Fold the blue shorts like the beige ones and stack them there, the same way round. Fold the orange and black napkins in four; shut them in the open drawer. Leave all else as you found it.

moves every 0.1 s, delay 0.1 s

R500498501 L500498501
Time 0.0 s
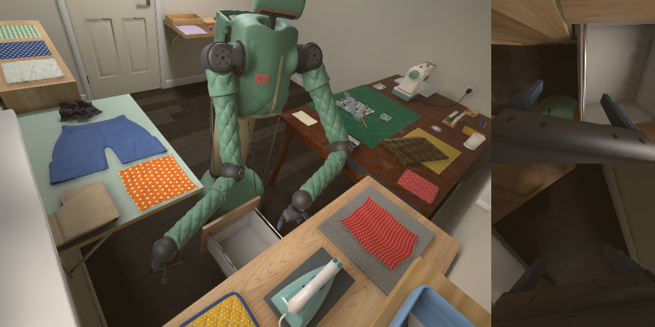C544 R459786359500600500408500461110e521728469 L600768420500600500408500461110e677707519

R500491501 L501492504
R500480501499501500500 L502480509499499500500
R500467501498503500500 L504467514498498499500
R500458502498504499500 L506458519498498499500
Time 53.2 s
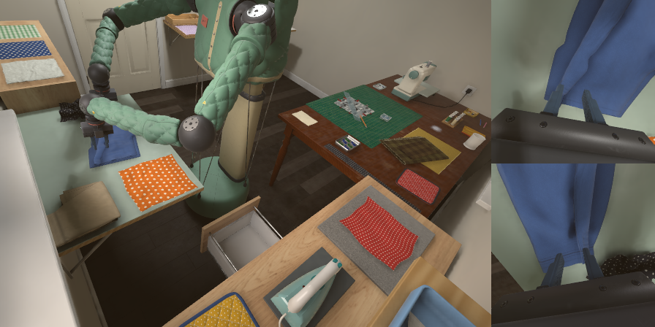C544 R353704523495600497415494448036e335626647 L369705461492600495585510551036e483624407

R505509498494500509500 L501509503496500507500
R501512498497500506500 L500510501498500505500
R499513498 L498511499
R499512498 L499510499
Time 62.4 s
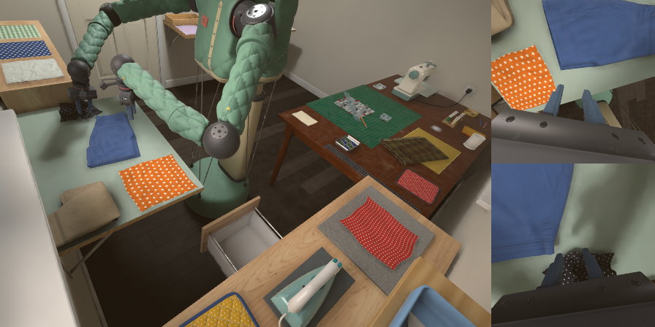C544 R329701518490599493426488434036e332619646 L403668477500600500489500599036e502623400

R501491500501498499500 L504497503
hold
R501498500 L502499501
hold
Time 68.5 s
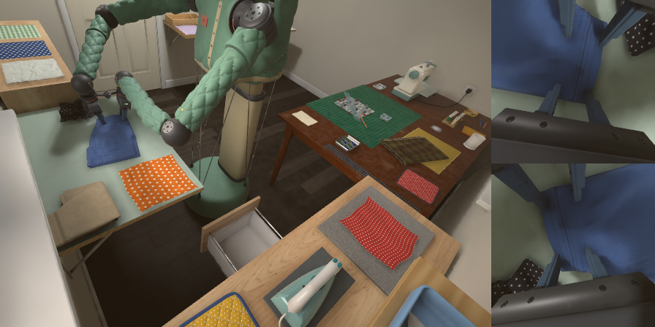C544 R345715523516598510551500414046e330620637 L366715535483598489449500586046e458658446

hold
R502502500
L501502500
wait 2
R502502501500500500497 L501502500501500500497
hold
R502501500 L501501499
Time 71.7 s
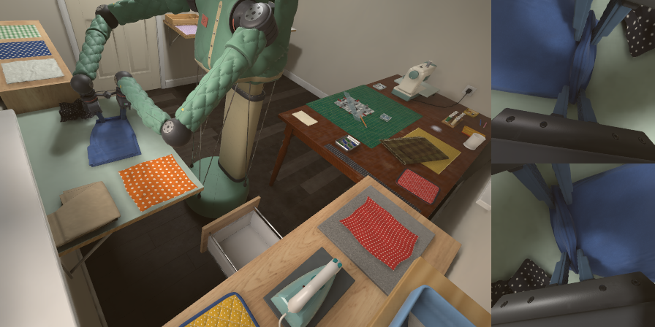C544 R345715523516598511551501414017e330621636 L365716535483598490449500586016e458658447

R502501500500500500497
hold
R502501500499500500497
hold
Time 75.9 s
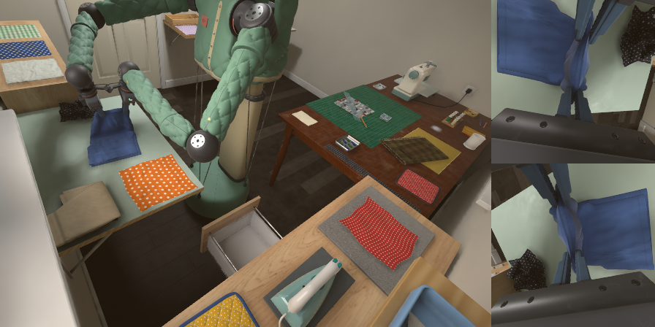C544 R362684494507596528552520417010e328611600 L383684506473596507451480585008e489646417

R513500480506499503500 L513500480506501504497
R513502479506499504500e510500460 L513502480506501504497
R513504479506499504500e509490456 L513504480506501504497
R513506480506499504500e510487455 L513507480506501504497
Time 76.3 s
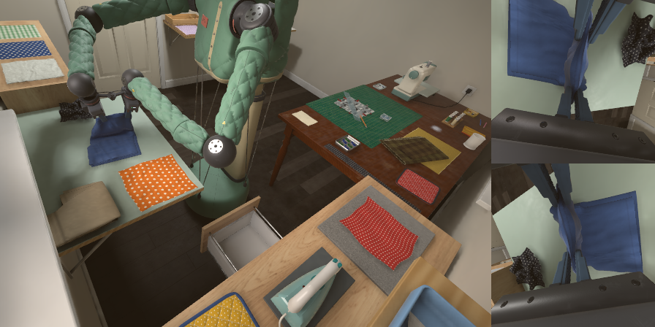C544 R368684485502593536552530420010e331611584 L388684497468593515453470583008e504644411

R512507481506499504500e512491457 L513508480506501504497
R512509481506499504500e514490457 L513509481506501504497
R512510482506499503500e516489455 L512510482507501504497
R511509482506499503500e518493458 L511510483507501504500
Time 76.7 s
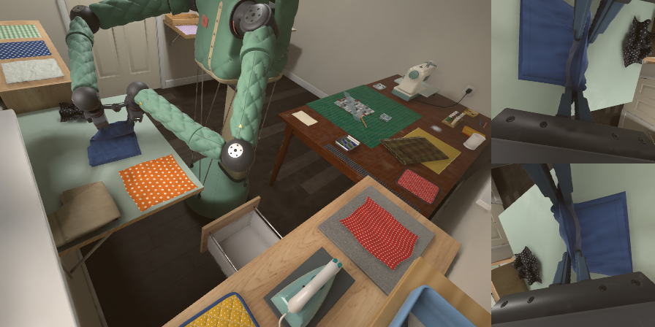C544 R373688476496589545550541424010e335606567 L394688488463590524456460581008e520642408

R511511483506499504500e520495459 L511512483506500503497
R510512484505499504500e521493458 L510512485505500503500
R510513485505500503500e522499462 L510514486505501503500
R509516486505500503500 L510516486505501504500
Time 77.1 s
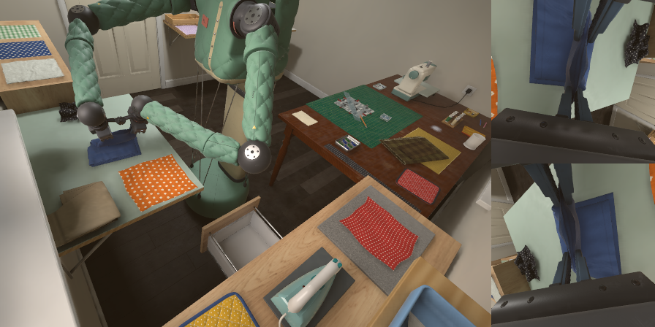C544 R378693468491585553549550429010e342601551 L398693481458585532459451577007e533640406

R509516487504499503500 L509517487505501503500
R508515490504499503500 L508515489504500503500
R505510493 L505510493503500502500
R502504497501500501500 L503505497502500501500
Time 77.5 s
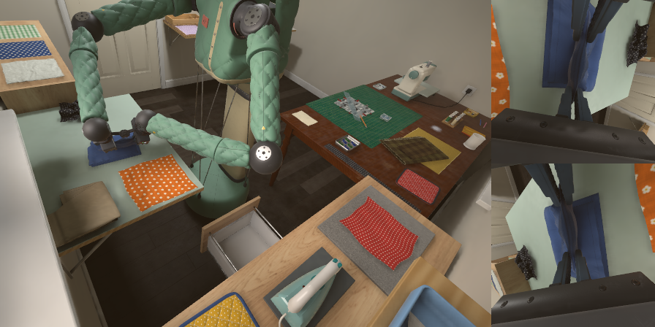C544 R381700462487580559547557433010e350605541 L402700475455580538462444574007e542639406

hold
hold
hold
R501499501
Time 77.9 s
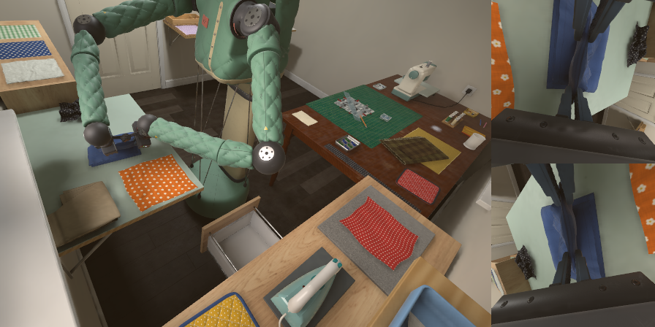C544 R382702461487579559546558433010e352606539 L402702473454579540463442573007e544639406

hold
R500499501 L500499502
R499499502 L499499503
hold
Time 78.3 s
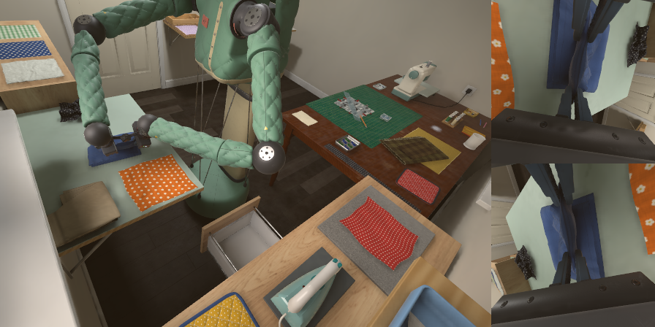C544 R382702461486579559547558433010e352606539 L402702473454579540463442573007e544639406

hold
hold
hold
hold
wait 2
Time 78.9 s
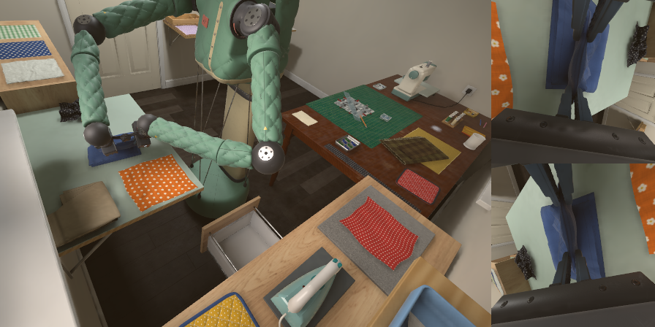C544 R382702461487579559547558433010e352606539 L402702474454579540463442573007e543639406

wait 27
R501499500 L501499501
R504501496502499501500e513495482 L503500496502501502500
R506502492504499502500e521491470 L506502491504502503500
R507504490505499503500e524496470 L508504489505502503500
R506506492504499502492 L507506491505501502497
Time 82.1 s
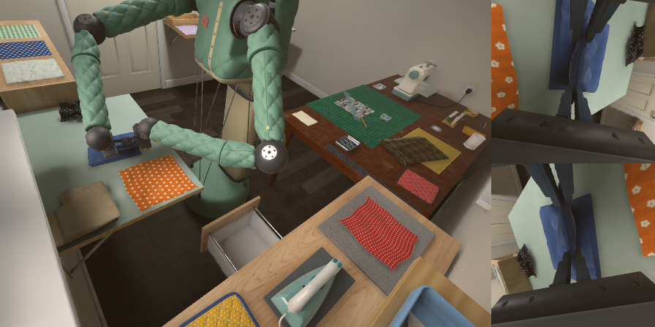C544 R383703459484577562546561436010e355603534 L404703471453577543466439571007e546638406

R505510495503499502500 L504510494504500502500
R503510496502500502497 L502511497
R502507499 L502507500501500501500
R500501501500500500496 L501501501
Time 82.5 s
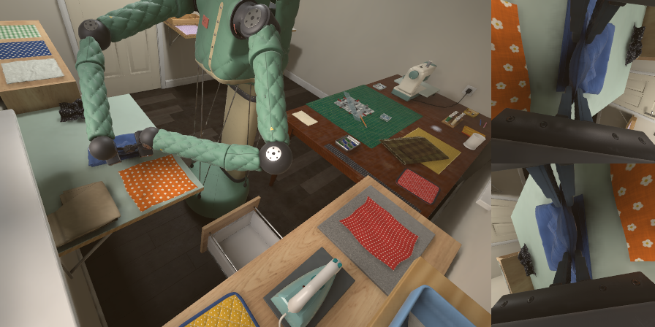C544 R385707456482573566545566439009e362606528 L405707468451574547467435568007e549638406

R500499501
hold
hold
hold
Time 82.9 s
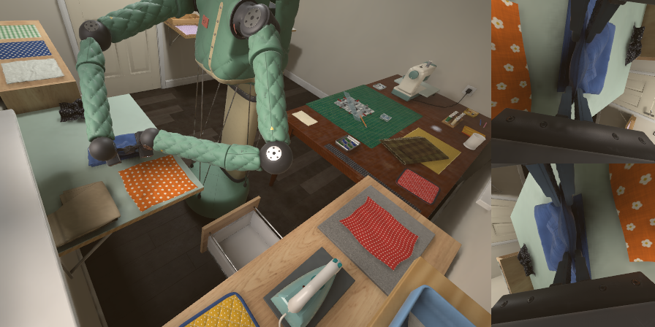C544 R385708456482573566545565439009e362607527 L405708468451573547468434568007e550638407

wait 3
R500498502
R499497502
hold
R500498502
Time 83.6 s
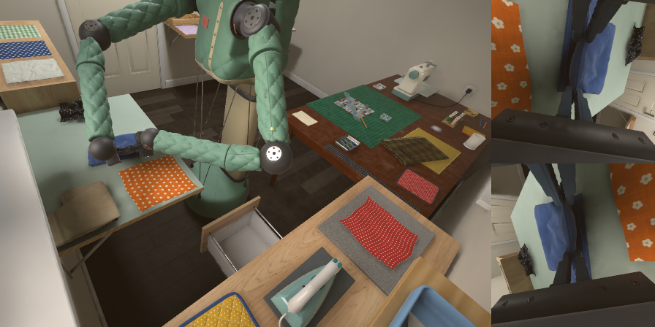C544 R385707456482573566545565439009e362606527 L405708468451573547468434568007e550638407

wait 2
R501498501500500500535 L500497501499500500537
R501497501 L501496501
R501496500 L501496501
R501496500 L501496501
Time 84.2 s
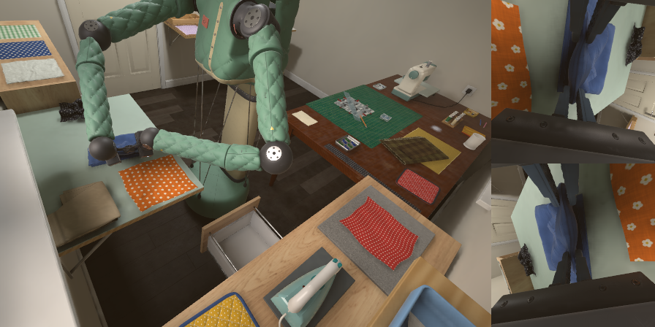C544 R385707456482573566545566439020e362606527 L405707468451574547468435569024e550638406

R501496500 L500495501
R501496501
L500497502
hold
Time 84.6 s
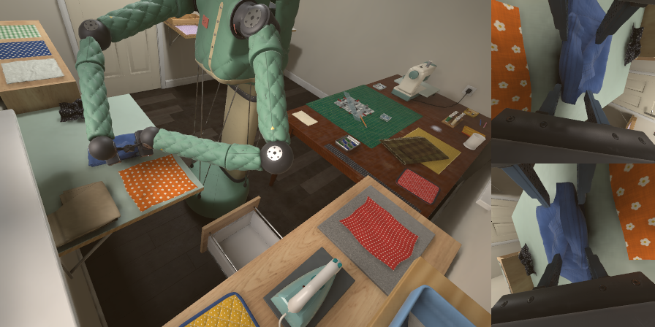C544 R385706455482573566545565439044e362606527 L405706468451573547468435568044e550637406

hold
hold
R501492500496500499500 L502492499497500498500
R501485498493501497500 L503485498493499495500
R500479498489501495500 L502479499490499493500
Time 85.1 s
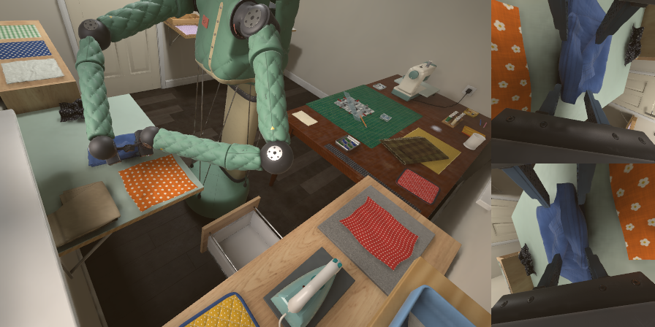C544 R385705455483574564545564438044e361605528 L406705467451574546467436569044e550637406

R500479499487501494500e483488516 L502479501489499492500e483490493
R498478500486501494500 L501480501488499492500e479491493
R496479501485501495500 L499482503487499491500
R493483503485501496500 L498485506488499491500
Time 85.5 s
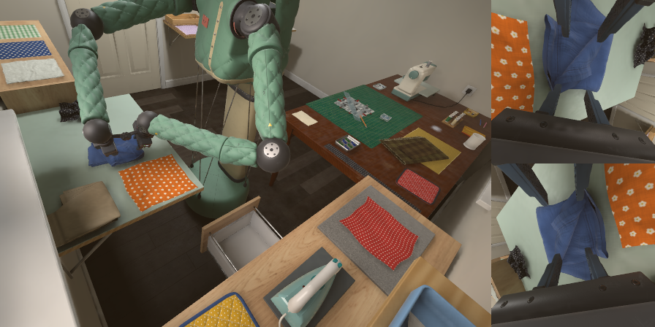C544 R385697454490586550549549427044e351598536 L406697467459585533460451577044e545632403

R490483504485500496500 L497485508488499491500
R487484506485500496500 L496487511488499491500
R484485507485500496500 L495488513487499491500
R481487509485500496500e481497534 L494490516487499491500
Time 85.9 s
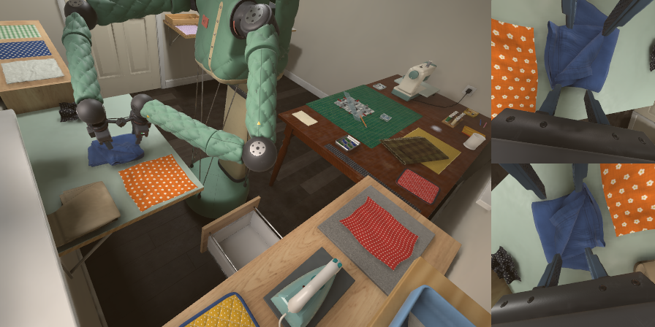C544 R381690455495595530551529419044e341595550 L405691469471594516453471583044e532633402

R480489510485500496500 L493492517488499491500
R482491510488501497500 L494495516490499493500
R486495509491501498500 L495496512493500495500
R493497505495500499500 L498498507496500497500
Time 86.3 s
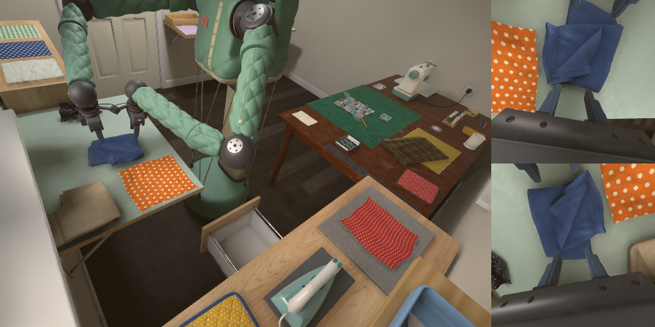C544 R373686458500599511552509415044e332593566 L402688475482598500449491586044e515635404

hold
L501499501
hold
L499498503500501500497
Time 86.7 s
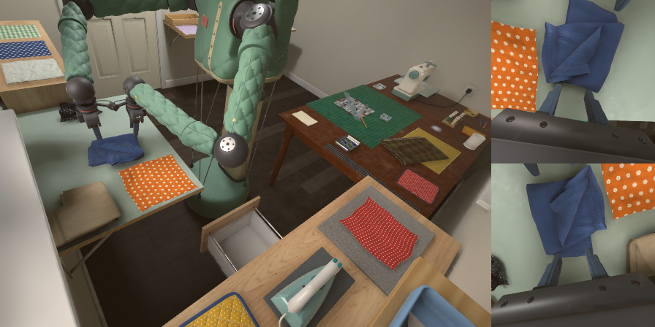C544 R371686459501600507552505414044e331593570 L402688477485599497449495586044e511635405

R498499502 L496499507498503499496
R496499502500500499500 L492500512495506497500
R493499502 L489501516493509496497
R490499504499500498500 L487503518492511495500e461498509
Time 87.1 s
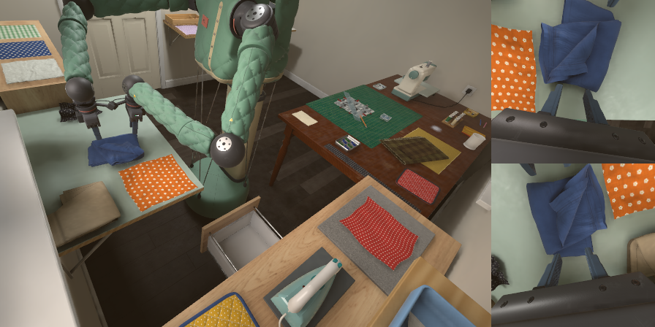C544 R370686459502600507552505414044e331593571 L400688479487599494453499588040e506636406

R489498506 L487505517491513495497
R488498507 L489506515490513495500
R487498508500501499500 L491508513491513495497
R486498510500501498500 L491509512491512494500
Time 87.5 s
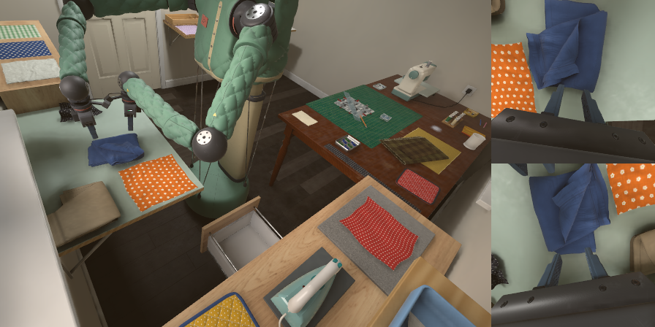C544 R366686461504600506552503415044e330593574 L395691485492598484469513594034e492635409

R484499512499500498500 L492511509491512494497
R483499513499500498500 L493512507491512495500
R483499513e497501510 L494514506491513495497
R483499513500500499500 L495513504491512495500
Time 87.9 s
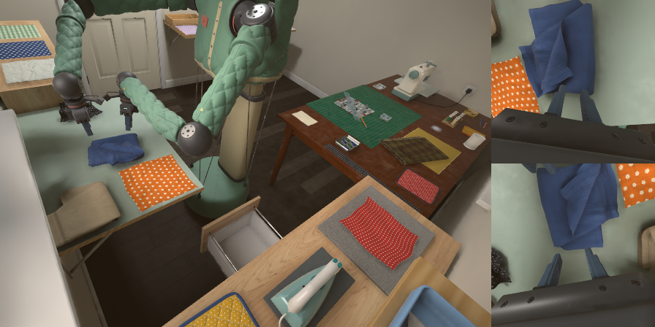C544 R359686465507600505551501414044e328594580 L391696489496596473488527596028e480634414

R482499514500500499500 L496514501492511496497
R481500515500500499500 L497516500494509497500
R480503518 L499519497496505498497e492501505
R479506520 L500521496e498503503
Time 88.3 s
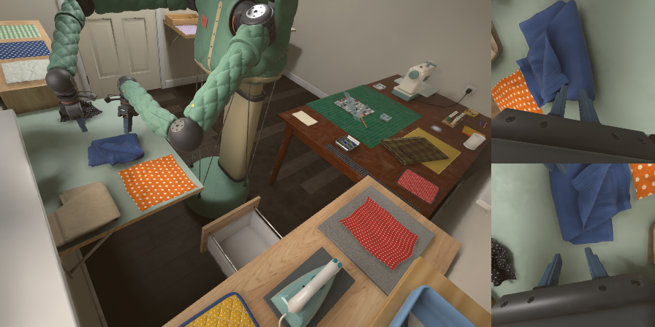C544 R351686471508600505551500414044e326593587 L389703489497593462505538592022e473634417

R481507519 L500519495500500500497
R486505514 L502515496
R493503507 L502508498500500500497
hold
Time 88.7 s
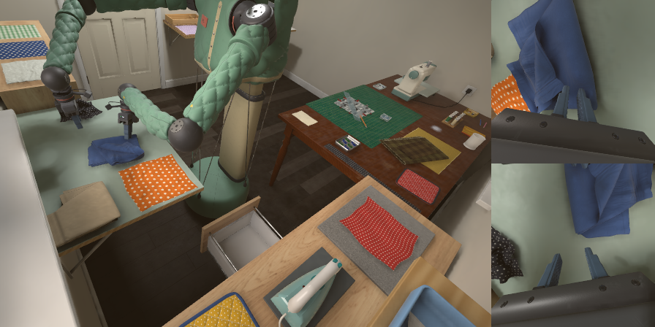C544 R343689478508600505551500414044e324594595 L388711487497592461507539592016e473635418

R502499500 L501499500500500500497
hold
L501499500500500501497
hold
